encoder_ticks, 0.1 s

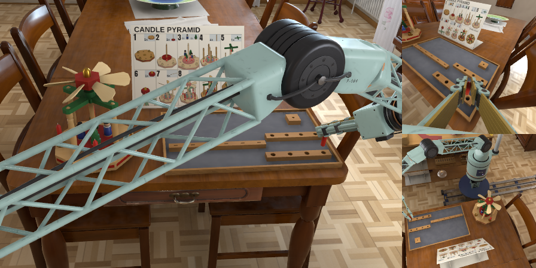R joints 70 68 50 50 79 62, 618 -863 867, 67 38 -64, 50 -86 1, 11. Torso joints 34. Base. Camera -358 -345 1544, 82 -11 -57, -11 -99 4
2844,2821,2616,2621,2950,2750,11,34,0,0,2048

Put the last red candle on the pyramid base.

2826,2769,2701,2619,2938,2723,0,34,0,0,2048
